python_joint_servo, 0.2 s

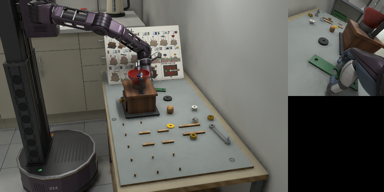R joints 85 21 -135 53 79 -72 153, 598 -298 25, 24 -7 -97, -25 -97 0, 26, tips 13 13 91, 13 66 92, 5 37 62, -9 33 55, -18 32 50. Torso joints 682. Base. Camera 395 -1588 656, 11 88 -46, 99 -13 0
arm.servo_j([1.485, 0.359, -2.356, 0.927, 1.387, -1.254, 2.676])
arm.gripper.move(0.026)
arm.move_thumb(0.013, 0.013, 0.091)
arm.move_index(0.013, 0.066, 0.092)
arm.move_middle(0.005, 0.037, 0.062)
arm.move_ring(-0.009, 0.033, 0.055)
arm.move_little(-0.018, 0.032, 0.050)
torso.move(0.682)
base.move(0.000, 0.000, 0.000)

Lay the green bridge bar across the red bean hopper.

arm.servo_j([1.470, 0.360, -2.356, 0.913, 1.382, -1.243, 2.674])
arm.move_ring(-0.009, 0.034, 0.056)
